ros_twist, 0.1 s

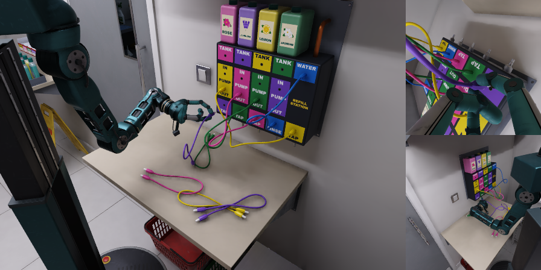R 511 163 1132, 96 -20 -19, 21 98 5, 23, tips 0 29 106, 12 7 151, -13 8 151. Base. Camera 338 -815 1713, 12 82 -56, 99 -16 -2

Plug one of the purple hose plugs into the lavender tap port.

twist: {linear: {x: 0.061, y: 0.032, z: 0.025}, angular: {x: -0.02, y: -0.15, z: 0.01}}
gripper: {position: 0.008}
thumb: {thumb_x: 0.000, thumb_y: 0.000, thumb_z: 0.000}
index: {index_x: 0.000, index_y: 0.000, index_z: 0.000}
middle: {middle_x: 0.000, middle_y: 0.000, middle_z: 0.000}
cmd_vel: {linear: {x: 0.000, y: 0.000}, angular: {z: 0.00}}
